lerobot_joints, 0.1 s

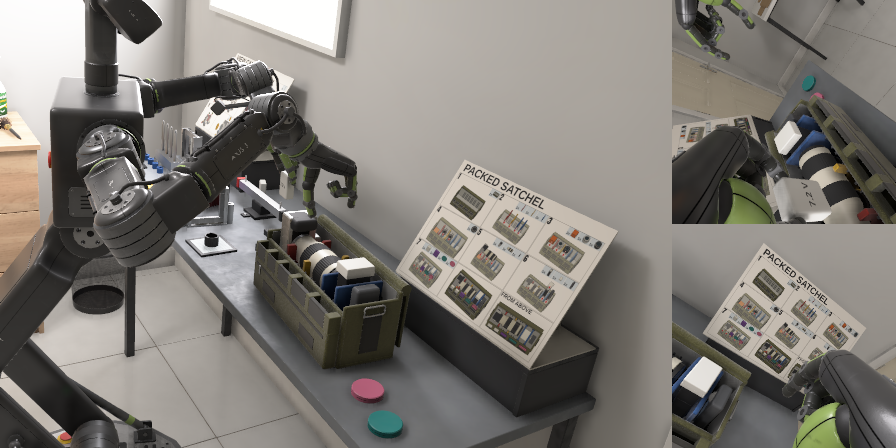R joints 112 87 -80 121 87 -74 27, 424 -353 362, 17 3 -99, 97 17 17, 41, tips 15 8 124, 15 85 126, 6 44 74, -10 41 66, -22 39 59. L joints 98 22 -76 114 78 -70 11, 411 -62 314, 33 6 -94, -20 98 -1, 20, tips 14 -22 124, 14 -70 125, 6 -45 63, -10 -43 56, -22 -42 51. Torso joints 428. Base. Camera 47 -1479 814, 30 87 -38, 95 -28 12
{"right_j1.pos": 112.0, "right_j2.pos": 86.9, "right_j3.pos": -80.2, "right_j4.pos": 121.1, "right_j5.pos": 87.2, "right_j6.pos": -74.1, "right_j7.pos": 26.7, "right_grip.pos": 43, "right_thumb_x.pos": 14.9, "right_thumb_y.pos": 8.0, "right_thumb_z.pos": 124.5, "right_index_x.pos": 15.1, "right_index_y.pos": 85.2, "right_index_z.pos": 125.6, "right_middle_x.pos": 6.3, "right_middle_y.pos": 43.6, "right_middle_z.pos": 74.2, "right_ring_x.pos": -10.3, "right_ring_y.pos": 40.6, "right_ring_z.pos": 65.5, "right_little_x.pos": -21.6, "right_little_y.pos": 39.3, "right_little_z.pos": 59.1, "left_j1.pos": 98.3, "left_j2.pos": 22.1, "left_j3.pos": -75.6, "left_j4.pos": 113.7, "left_j5.pos": 77.7, "left_j6.pos": -70.3, "left_j7.pos": 11.0, "left_grip.pos": 21, "left_thumb_x.pos": 14.3, "left_thumb_y.pos": -22.2, "left_thumb_z.pos": 124.2, "left_index_x.pos": 14.4, "left_index_y.pos": -69.6, "left_index_z.pos": 125.2, "left_middle_x.pos": 6.5, "left_middle_y.pos": -44.8, "left_middle_z.pos": 62.5, "left_ring_x.pos": -10.5, "left_ring_y.pos": -42.8, "left_ring_z.pos": 55.6, "left_little_x.pos": -22.1, "left_little_y.pos": -41.9, "left_little_z.pos": 50.8, "t1.pos": 428.2, "forward.pos": 0.0, "left.pos": 0.0, "turn_left.pos": 0.0}

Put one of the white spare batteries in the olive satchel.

{"right_j1.pos": 112.2, "right_j2.pos": 86.9, "right_j3.pos": -80.0, "right_j4.pos": 121.5, "right_j5.pos": 87.2, "right_j6.pos": -74.3, "right_j7.pos": 27.0, "right_grip.pos": 43, "right_thumb_x.pos": 14.8, "right_thumb_y.pos": 8.1, "right_thumb_z.pos": 124.5, "right_index_x.pos": 15.2, "right_index_y.pos": 85.5, "right_index_z.pos": 125.6, "right_middle_x.pos": 6.3, "right_middle_y.pos": 43.7, "right_middle_z.pos": 74.3, "right_ring_x.pos": -10.3, "right_ring_y.pos": 40.6, "right_ring_z.pos": 65.4, "right_little_x.pos": -21.3, "right_little_y.pos": 39.3, "right_little_z.pos": 59.1, "left_j1.pos": 98.3, "left_j2.pos": 22.4, "left_j3.pos": -75.5, "left_j4.pos": 114.2, "left_j5.pos": 77.8, "left_j6.pos": -70.4, "left_j7.pos": 11.2, "left_grip.pos": 5, "left_thumb_x.pos": 15.2, "left_thumb_y.pos": -40.2, "left_thumb_z.pos": 120.3, "left_index_x.pos": 17.1, "left_index_y.pos": -51.7, "left_index_z.pos": 120.4, "left_middle_x.pos": 6.5, "left_middle_y.pos": -44.3, "left_middle_z.pos": 62.8, "left_ring_x.pos": -10.7, "left_ring_y.pos": -43.1, "left_ring_z.pos": 55.3, "left_little_x.pos": -21.7, "left_little_y.pos": -41.8, "left_little_z.pos": 50.8, "t1.pos": 428.2, "forward.pos": 0.2, "left.pos": -0.2, "turn_left.pos": 0.0}
